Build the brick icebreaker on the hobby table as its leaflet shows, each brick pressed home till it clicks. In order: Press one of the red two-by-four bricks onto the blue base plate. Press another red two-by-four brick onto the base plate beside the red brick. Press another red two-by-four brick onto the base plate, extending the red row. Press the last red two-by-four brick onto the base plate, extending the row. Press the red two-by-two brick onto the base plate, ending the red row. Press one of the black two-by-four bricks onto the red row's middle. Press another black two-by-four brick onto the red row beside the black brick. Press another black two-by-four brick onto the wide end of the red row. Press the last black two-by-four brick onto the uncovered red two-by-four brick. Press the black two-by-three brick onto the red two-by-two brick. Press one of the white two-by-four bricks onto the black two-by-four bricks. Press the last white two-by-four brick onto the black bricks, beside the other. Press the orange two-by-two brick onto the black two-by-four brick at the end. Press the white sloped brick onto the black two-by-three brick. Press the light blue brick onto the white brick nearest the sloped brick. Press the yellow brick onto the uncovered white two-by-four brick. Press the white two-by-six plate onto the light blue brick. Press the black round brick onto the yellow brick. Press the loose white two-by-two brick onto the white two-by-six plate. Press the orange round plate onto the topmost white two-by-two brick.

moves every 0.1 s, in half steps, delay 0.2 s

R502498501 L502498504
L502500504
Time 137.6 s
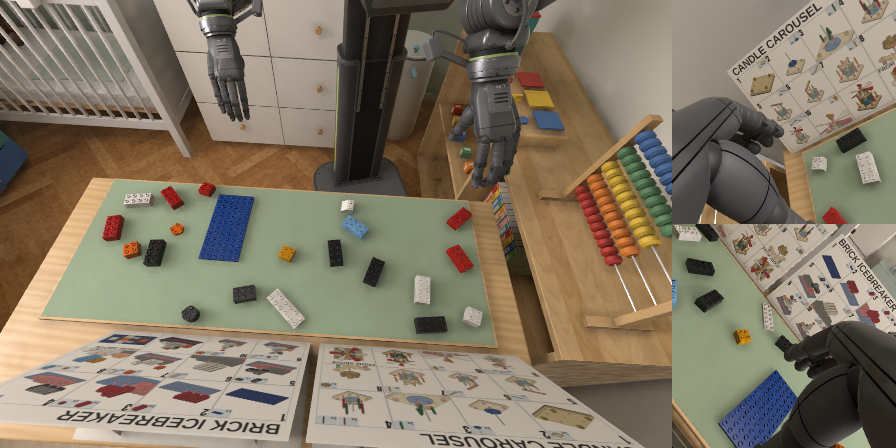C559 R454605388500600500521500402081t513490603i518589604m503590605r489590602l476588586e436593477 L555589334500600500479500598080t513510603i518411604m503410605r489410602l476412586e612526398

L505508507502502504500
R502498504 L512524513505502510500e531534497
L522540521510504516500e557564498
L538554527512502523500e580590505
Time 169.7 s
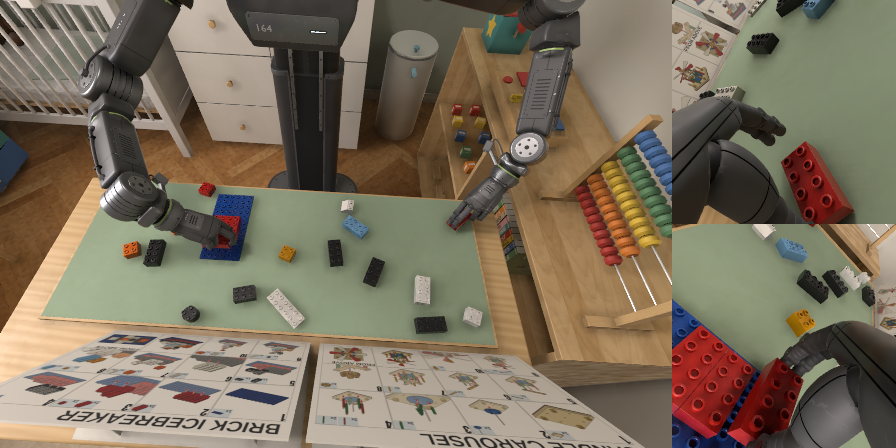C559 R435658333500600501600500495057t512505605i520575605m505575605r492535547l482535543e380608395 L588662356499600499577501564080t513511603i520411604m506411605r491466555l481466549e606568421

R497546495500500503500
R496546499
R493532502
R493518502
hold
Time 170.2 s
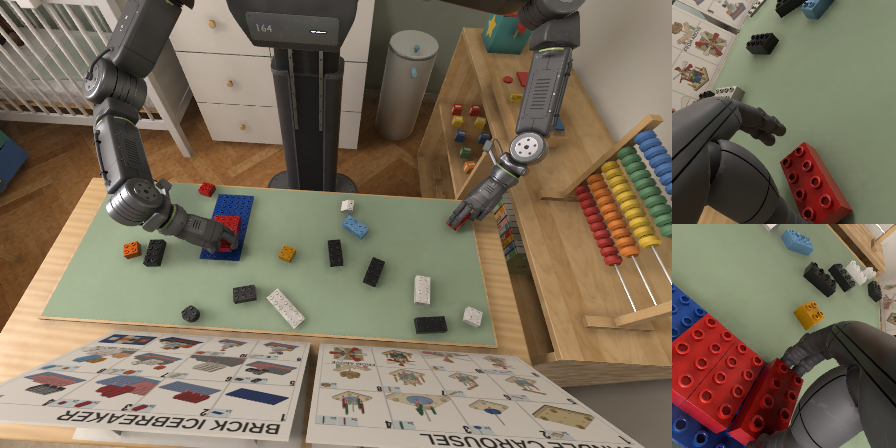C559 R435663333499600501600501495057t512505605i520575605m505575605r492535547l482535543e381610395 L588662356499600499577501564080t513511603i520411604m506411605r491466555l481466549e606568421

R500508497
R503506497
R505506497
hold
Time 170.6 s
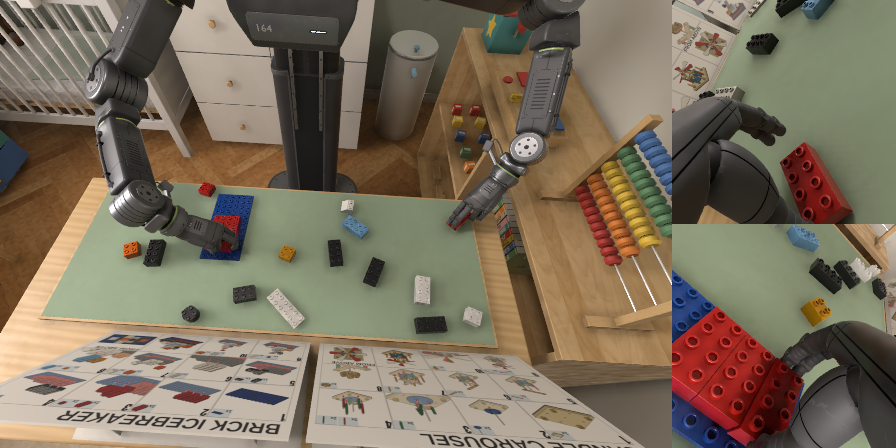C559 R435665333499600501600501495057t512505605i520575605m505575605r492535547l482535543e381610396 L588662356499600499577501564080t513511603i520411604m506411605r491466555l481466549e606568421

hold
R494508495
R494514495
R494522495
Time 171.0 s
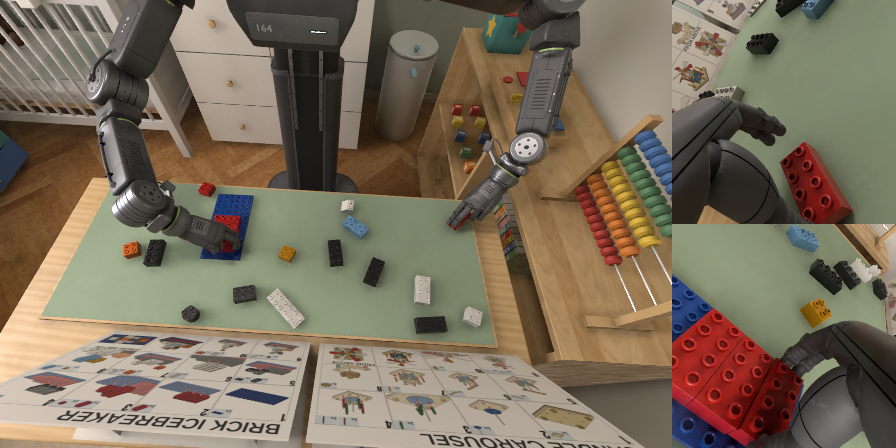C559 R436665333499600501600501495057t512505605i520575605m505575605r492535547l482535543e382610396 L588662356499600499577501564080t513511603i520411604m506411605r491466555l481466549e606568421

R495528496
R495532496
R495532496
hold
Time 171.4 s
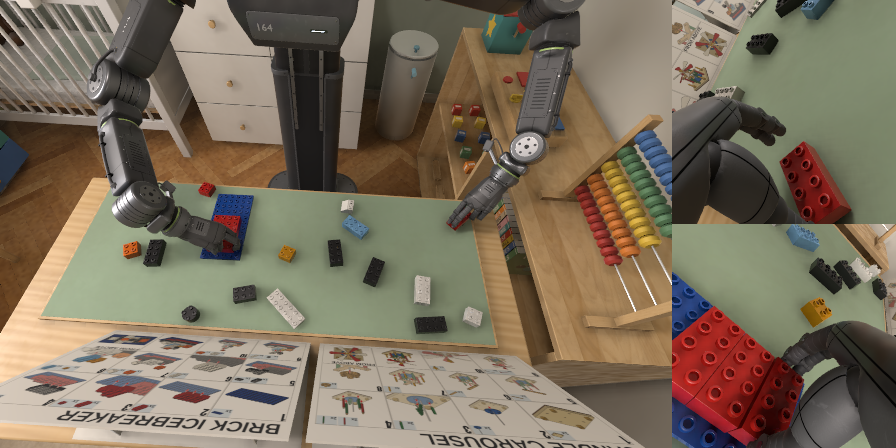C559 R435665333499600500600501495057t512505604i520575605m506575605r492535547l482535543e382610396 L588662356499600499577501564080t513511603i520411604m506411605r491466555l481466549e606568421

hold
R494516498t503537493i499482499m499482497r500501500 L491520492501498498500t500498501i500505501m500503500l501501501
R496508499t501515499i499493500m500493499 L487536491t500492501i500512501m500509500
R496506499t500499500i500501500m500500501r500499500 L488536492t500488501i500515501m500513500
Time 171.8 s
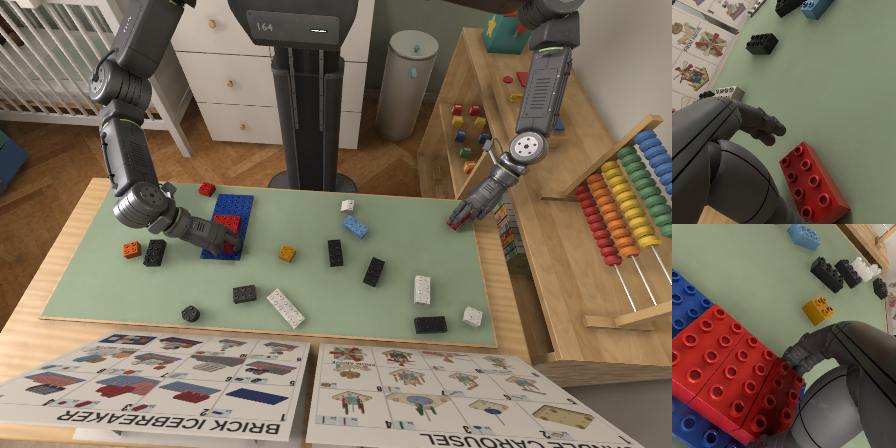C559 R436666333499600500600501495057t512505604i520574605m506574605r492535547l482535543e383611396 L588662356499600499577501564080t513511603i520412604m506411605r491466555l481466549e606569420

R496504499500500500500t500499500i500501500m500501500r500499500 L492520494t500488500i500513500m500513500
Rt500498500i500501500m500501500 Lt500488500i500505500m500511500
Rt500498500i500502500m500501500 Lt500499500i499500500m500505500
Rt500495499i500504500m500504500r500500501l500500501 Lt500490501i499505500
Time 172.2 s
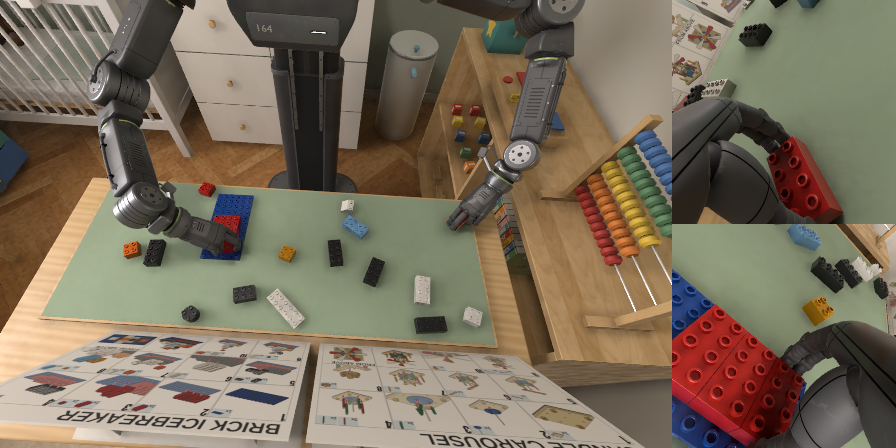C559 R435666333499600500600501495062t512502604i520577605m506577605r492535547l482535543e382611396 L587667355500600500576500564061t513500604i520426605m506425605r491466555l482467550e606571419

Rt501491499i500510500m500510500r500498502 Lt501473498i499514499m499511498r500500498l500500498
Rt501492500i500506500m500510500r500499505l500498504 L495502496t502457491i499522497m499518496
Rt501496501i500504500m500505500l500499503 Lt503454488i499524497m499521495r500500497l501500498
R498504496t500500501i500499500m500499500r500500503l501498503 L493498496t504454488i498525496m499522495l501500498
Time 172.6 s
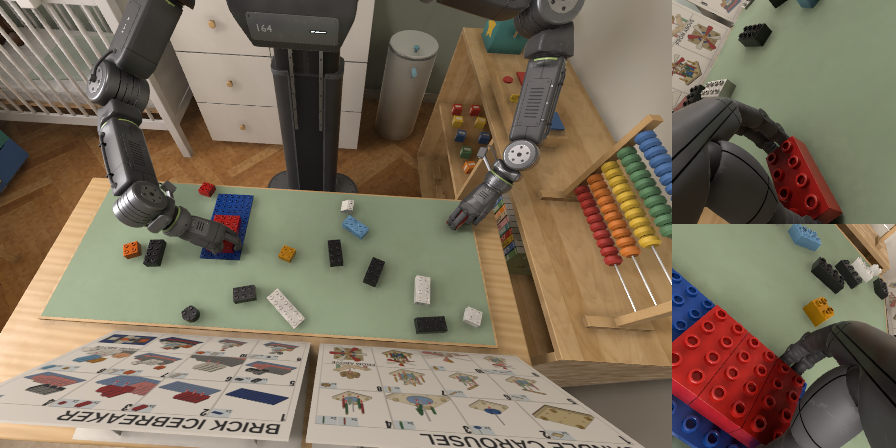C559 R435666334499600500600501495071t512498604i520582605m506581605r492534548l482535544e382611396 L587667355500600499576500564059t513498604i520427605m506426605r492466555l482467550e606571419

R498498496t500502500i500498500m500497500r500500502l501499502 L474480496r500500498
R497490495t500502500r500501503l501499503 L451464495502502501500r500500498l500500498
R494472495r500501503l500500502 L409462496502508501500r500500498l500500498
R487454497501502498500r500500502 L369470499502512501500
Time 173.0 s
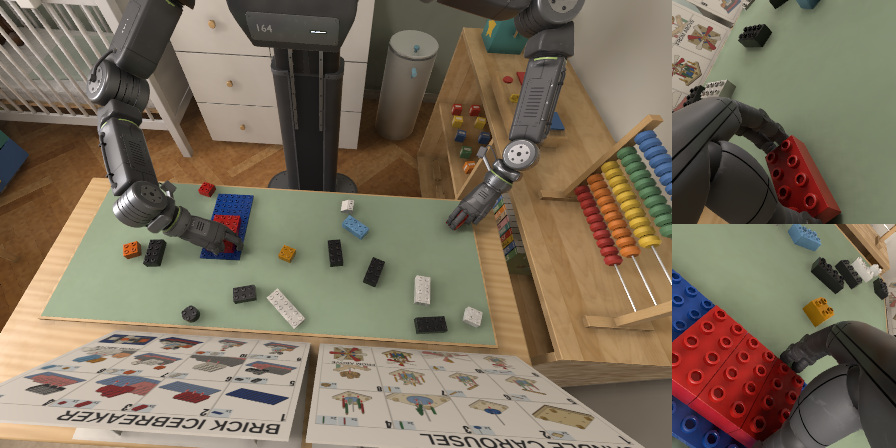C559 R435665333499600500600501495077t513494605i520584605m506585605r492533553l482532548e382610396 L585665355500600499576500564057t512496605i519427605m505426605r492466552l483467547e606570420

R462442499501518498500l500500501 L341484499503518500500m500522495r500500498l500499498
R433440498501534498500 L331490498501520498500
R409452499501548498500 L330494500500522500500e489534464
R406470499500550497500 L331494501500522500500r500499498l500499499
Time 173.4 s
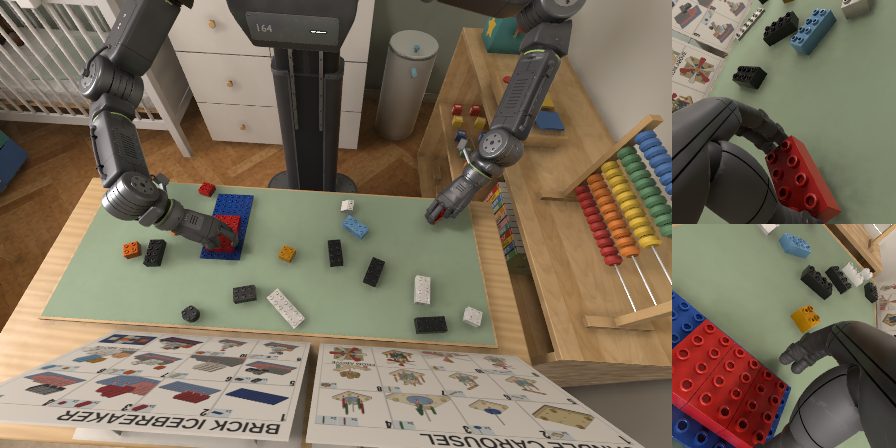C559 R432656333499600500599501489076t513495604i520583605m506584605r492534555l482532550e375607399 L564660356500600500581500558057t512496605i519427605m505426605r492466550l482467545e605572417

R422494499500540500500 L331494501500524500500
R447512497500524500500 L333496502500526500500
R471516497500512500500 L334496501500528500500
L334496501502530501500
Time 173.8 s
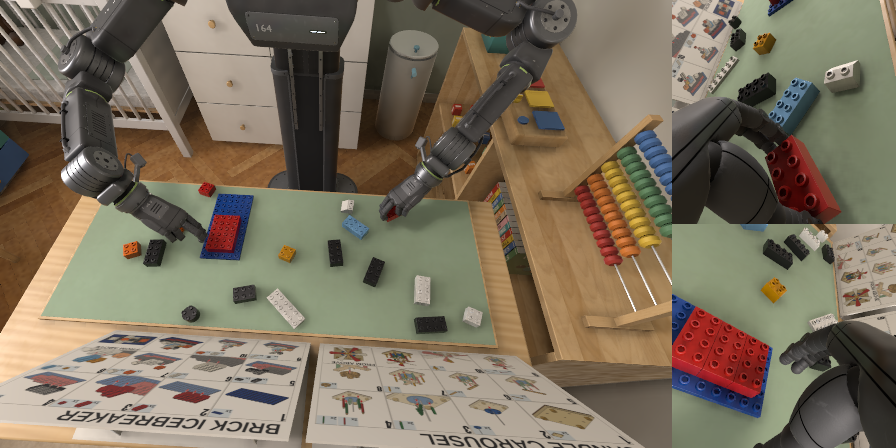C559 R418651334500600500594500465076t513495604i520583605m506584605r492534555l482532550e368603406 L539659356501600500588499548057t512496605i519427605m505426605r492466548l482465543e602579410

L335496499502530501500
L334494501499528502500
L334496501499528502500
L334494501499528502500
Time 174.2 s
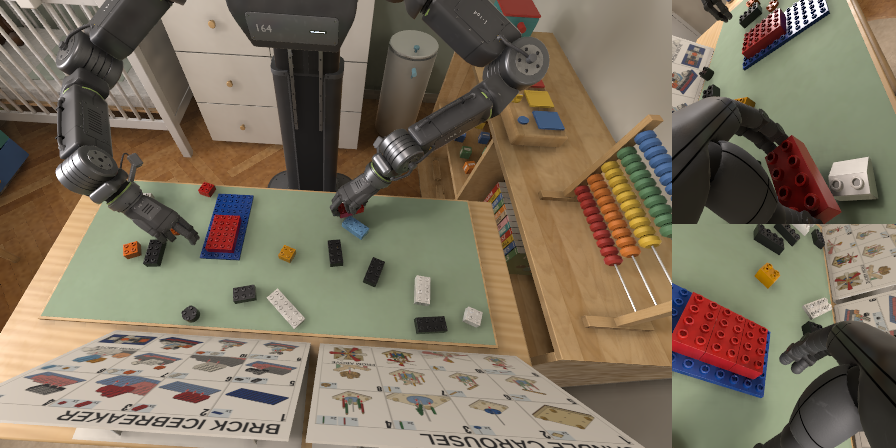C559 R415652334500600500592500460076t513495604i520583605m506584605r492534555l482532550e367603408 L507658357501600501595499530057t512496605i519427605m505426605r492465548l482465543e587596392

L335496499500526500500e394540431
L335496499500524500500e384530436
L335496499500524500500
L337496501500522500500
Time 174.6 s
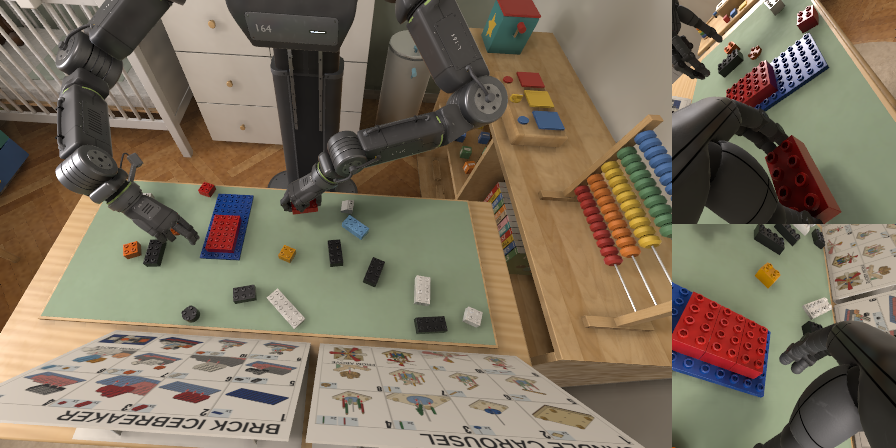C559 R415652334500600500592500460076t513495604i520583605m506584605r492534555l482532550e367603408 L478657357501600501599499514057t512496605i519427605m505426605r492465548l482465543e565605378

L343500500499518502500
L354504499499516502500
L383512498
L419518497499506502500
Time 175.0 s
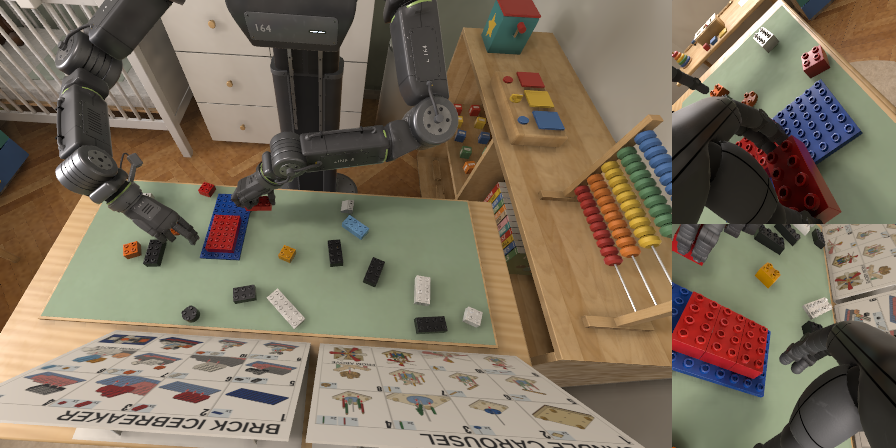C559 R415652334500600500592500460076t513495604i520583605m506584605r492534555l482532550e367603408 L450656358501600501600499501057t512496605i519427605m505426605r492465548l482465543e539608370

L456518497
hold
hold
L498506496
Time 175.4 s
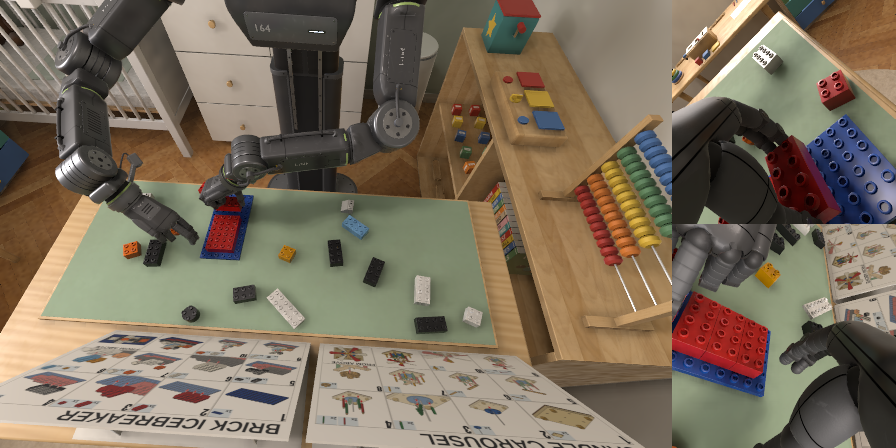C559 R415652334500600500592500460076t513495604i520583605m506584605r492534555l482532550e367603408 L436658358501600500600499497057t512496605i519427605m505426605r492465548l482465543e528609370

hold
L498508496
L497526495502502501500
L495544493504502501500
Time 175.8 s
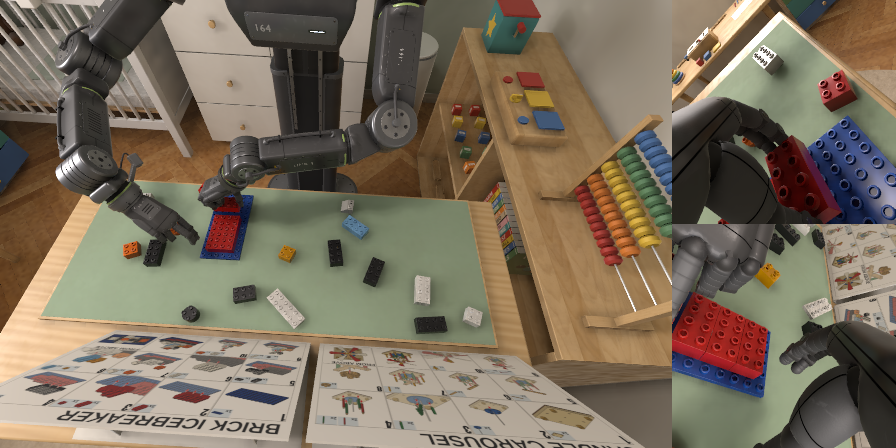C559 R415652334500600500592500460076t513495604i520583605m506584605r492534555l482532550e367603408 L436658358500600500600500497057t512496605i519427605m505426605r492465548l482465543e528609370

L494544492
L492530491
L492516491
hold
